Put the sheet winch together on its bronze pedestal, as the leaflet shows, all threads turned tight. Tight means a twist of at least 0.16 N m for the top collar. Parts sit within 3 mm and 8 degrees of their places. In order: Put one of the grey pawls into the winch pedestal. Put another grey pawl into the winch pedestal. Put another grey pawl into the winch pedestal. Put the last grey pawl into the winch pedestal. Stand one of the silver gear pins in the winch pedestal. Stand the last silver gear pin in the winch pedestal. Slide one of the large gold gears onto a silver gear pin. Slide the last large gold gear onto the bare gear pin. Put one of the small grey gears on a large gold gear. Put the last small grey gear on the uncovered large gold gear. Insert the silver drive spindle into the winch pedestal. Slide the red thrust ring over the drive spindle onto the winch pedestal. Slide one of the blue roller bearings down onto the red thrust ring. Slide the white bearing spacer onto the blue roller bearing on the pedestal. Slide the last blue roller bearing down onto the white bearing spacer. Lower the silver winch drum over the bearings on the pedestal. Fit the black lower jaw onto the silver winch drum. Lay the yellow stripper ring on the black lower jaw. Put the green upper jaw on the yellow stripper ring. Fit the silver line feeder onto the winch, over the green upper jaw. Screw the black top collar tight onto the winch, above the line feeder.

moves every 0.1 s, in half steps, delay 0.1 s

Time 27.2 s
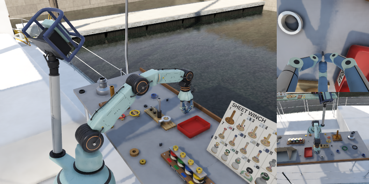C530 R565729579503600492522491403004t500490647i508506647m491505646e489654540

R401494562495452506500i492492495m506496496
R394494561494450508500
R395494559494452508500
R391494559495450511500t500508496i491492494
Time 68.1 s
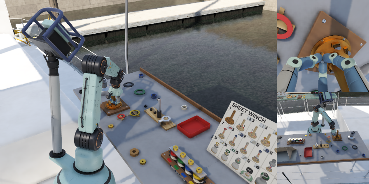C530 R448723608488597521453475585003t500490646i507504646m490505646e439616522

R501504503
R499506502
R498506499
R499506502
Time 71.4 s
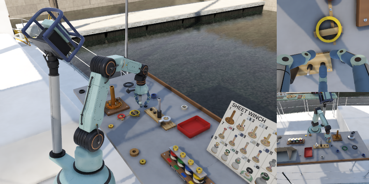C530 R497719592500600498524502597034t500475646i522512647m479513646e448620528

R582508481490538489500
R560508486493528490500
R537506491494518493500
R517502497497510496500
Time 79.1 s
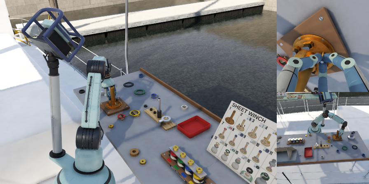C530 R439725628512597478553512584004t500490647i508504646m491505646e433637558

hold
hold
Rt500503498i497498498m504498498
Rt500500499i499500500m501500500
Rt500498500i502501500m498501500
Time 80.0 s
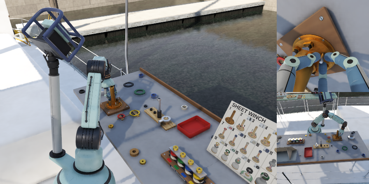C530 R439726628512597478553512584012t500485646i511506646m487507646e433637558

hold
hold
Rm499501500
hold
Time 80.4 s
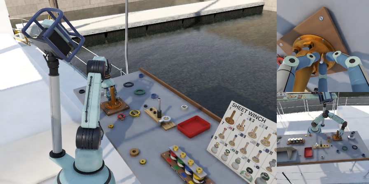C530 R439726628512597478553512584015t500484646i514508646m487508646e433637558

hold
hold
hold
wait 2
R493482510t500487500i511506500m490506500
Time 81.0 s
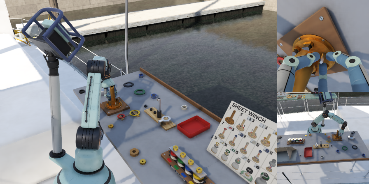C530 R439726628512597478553512584016t500484646i514508646m486508646e433637558

R484464519500498500500t500478500i519511500m482510500
R467466513499496497500
R450476499497492496500m490506500
R436488468496486494500
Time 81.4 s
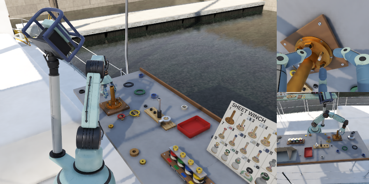C530 R434720630514597478551512585054t500464646i530517647m470517646e431637559

R431500435499484493500
R455508408502490496500
R486514392505496503500
R517520384509502509500
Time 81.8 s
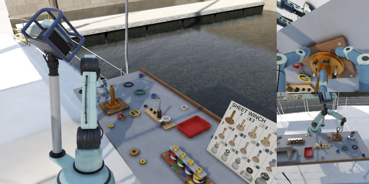C530 R422720615519596480543510590059t500462646i533519646m468519646e426629550

R537522383510506511500
R546522387510506511500
R549524386513506510500
R548522388513508510500
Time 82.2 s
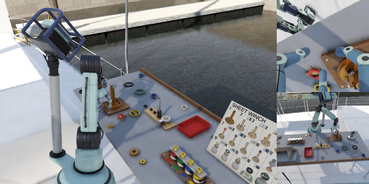C530 R430725590511599489546505589059t500462646i533519646m468519646e433617527

R547520390510508511500
R545518399508506511500
R538516414509506509500
R527512438506504505500
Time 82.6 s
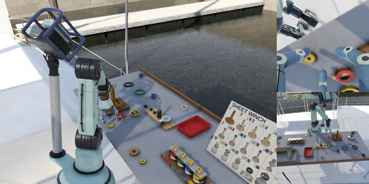C530 R439729567503600497550501587059t500462646i533519646m468519646e435612503

R519508458503502504500
R509504480
hold
hold
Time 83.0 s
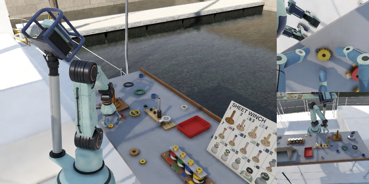C530 R442731559500600500551500586059t500462646i533519646m468519646e431611493

hold
R502510505t500505500i496498500m504497500
R501522507
R502524505500502500500t500505500i496498500m504498500
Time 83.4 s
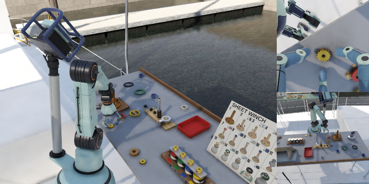C530 R443732560500600500551500586055t500465646i531518646m469518646e432611495

R501520503t500501500
Rt500505499i494496498m506497498
R500504500t500501500i498499500m502499500
Rt500504499i495497499m505497499
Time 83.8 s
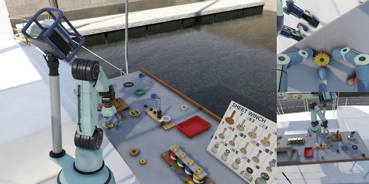C530 R443736560500600500552500585044t500470646i526515646m474515646e433611499

Rt500499501i501501501m498501501
Rt500503501i497498501m503498501
R498500499t500503501
R498502499500498500500t500505500i496498500m503498500
Rt500506500i496497500m504497500
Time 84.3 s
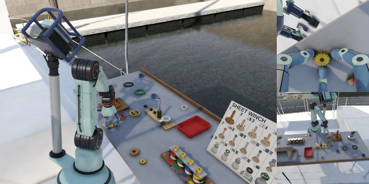C530 R443736560500600500552500585039t500472647i524514647m476514647e433611499

Rt500505500i496497500m504497500
Rt500505500i496498500m504497500
Rt500506500i495498500m502499500
R500504500t500503499i497498499m504498499
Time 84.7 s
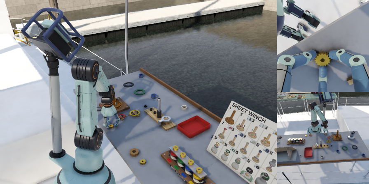C530 R443735560500600500551500586031t500476647i520511647m479512647e433611499

Rt500508497i492495496m510494496
Rt500512494i487492492m515491492
Rt500513494i485491492m516491492
R499500502
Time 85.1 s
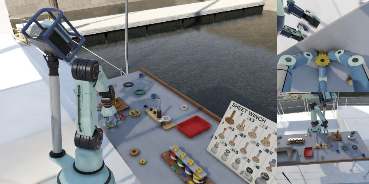C530 R443735560500600499551500586028t500478647i518510647m480511647e433611499

R497484505503498499500i487492493
R490466511503496499500
R478464529504490497500
R464472549502484496500
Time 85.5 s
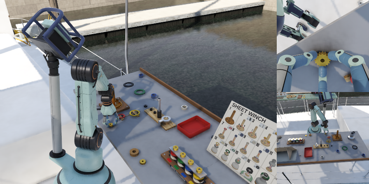C530 R442732561500600501550499587027t500478646i518510646m480511646e432611496

R455478572500482496500
R449480591501480494500
R450482598498482495500
R454480602494484495500
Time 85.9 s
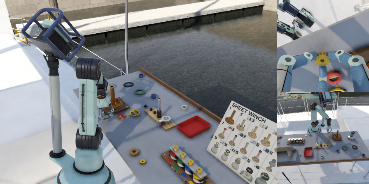C530 R434727573504600501540497592027t500478646i518510646m480511646e435612505

R462480606490488493500
R467480608489492495500
R473482611487496494500
R483482611486500493500
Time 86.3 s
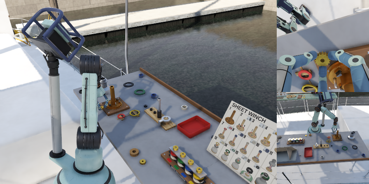C530 R424722599509599495529502596027t500478646i518510646m480511646e432617527

R502484609486508493500
R521488601489518495500
R545494574494526495500
R559498548495528496500
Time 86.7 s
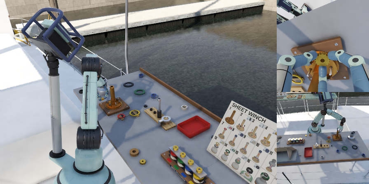C530 R424719622513598483535512593027t500478646i518510646m480511646e428630551

R554500525497524496500
R539502511500518496500
R520500505
hold
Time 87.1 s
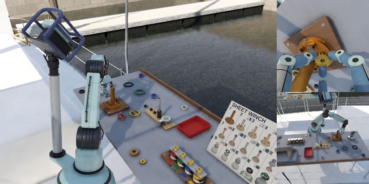C530 R435719629512597478552513585027t500478646i518510646m480511646e431636558

hold
hold
hold
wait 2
R504504495
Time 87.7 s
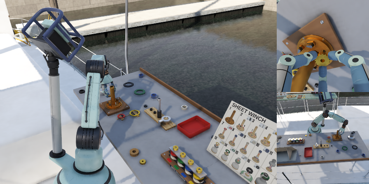C530 R436719629513597478552512584027t500478646i518510646m480511646e431636558

R508508493501500503500
R507510494
R506508496
R507506499
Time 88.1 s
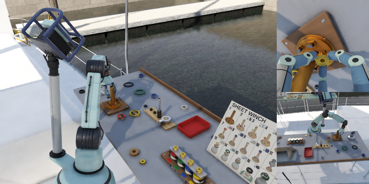C530 R437721628511597478552513584027t500478646i518510646m480511646e432636557

R507506499
R505506498
R505506498
R503506499
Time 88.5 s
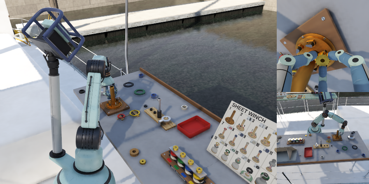C530 R438722627512597478552513584027t500478646i518510646m480511646e433636557

R500506500
R498506499i487491493m516492492
R498506499
hold
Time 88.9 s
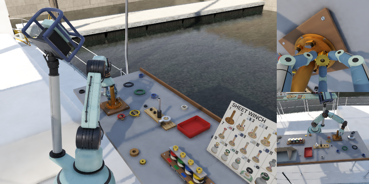C530 R438724627512597478552513584027t500478646i518510646m481511646e433636558

hold
hold
Rt500506498i493496497m508496497
Rt500501500i499500500m500499500
Rt500498500i502501500m498501500
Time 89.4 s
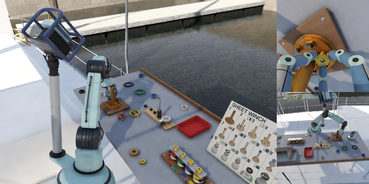C530 R438724627512597478552513584028t500478647i518510646m481512646e433636558

Rt500496500i503502500m497502500
Rt500496500i503502500m497502500
Rt500497500i503502500m498501500
Ri503502500
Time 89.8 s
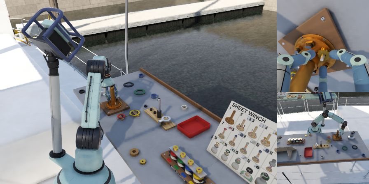C530 R438724627512597478552513584036t500473647i521512646m477514647e433636558

Rm499500500
Rt500499500
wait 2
R493482510t500490500i509505500m491505500
R490462522
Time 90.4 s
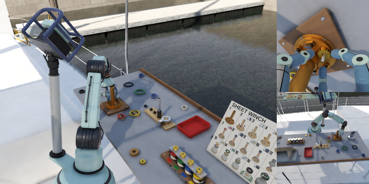C530 R438724627512597478552513584039t500472647i524514646m476514647e433636558

R499450539499496497500i507504500
R516444551498492495500
R539434554501486494500
R560428541503480493500
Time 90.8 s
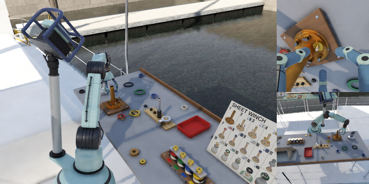C530 R439714635514597478550512586059t500462647i532518646m468519647e431640562

R573434510504476497500
R578448475505474503500
R575466438507474508500
R570480411510474511500
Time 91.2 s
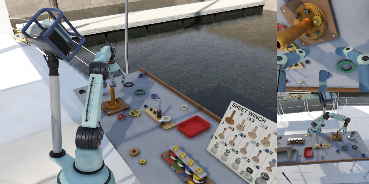C530 R453700638518597484535509593059t500462647i533519646m467519647e435639561

R558496399511476514500
R550506393510480516500
R544512388510482516500
R538516390510484516500
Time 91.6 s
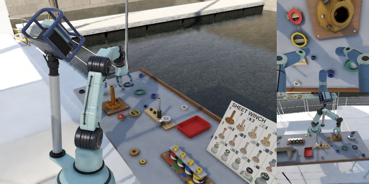C530 R467699617510599495517504599059t500462647i533519646m467519647e441622536

R535520388510484516500
R534522390510484516500
R532524389510486516500
R529524390509486513500
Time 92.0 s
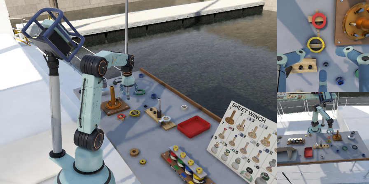C530 R474703593498600504504496600059t500462647i533519646m467519647e438614515

R528524387509486513500
R528526387508488511500
R527526389507490508500
R526526388506490507500
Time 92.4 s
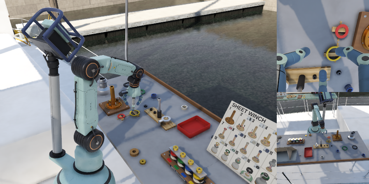C530 R480708568487598512496487599059t500462647i533519646m467519647e431612505

R526526388504492506500
R525528386502492505500
R522528387500494504500
R521528388
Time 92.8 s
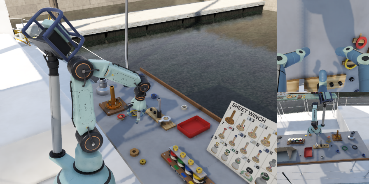C530 R485714544481597517491481598059t500462647i533519646m467519647e425611505

R519530388
R518530387495500497500
R516530386492502494500
R514530385488504492500
